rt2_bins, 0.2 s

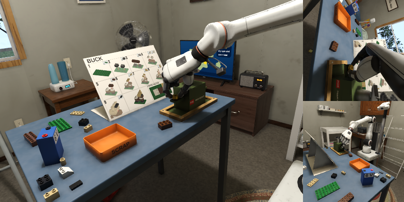R 596 91 98, 40 -31 -86, 62 79 1, 9, tips 22 45 176, 22 87 178, 9 64 89, -15 61 80, -31 60 72. Base. Camera 57 679 398, 71 -60 -37, -67 -74 -9

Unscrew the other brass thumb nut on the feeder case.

0 128 128 128 128 128 121 255 127 118 131 126 139 132 128 128 128 128 128 128 128 128 128 128 128 128
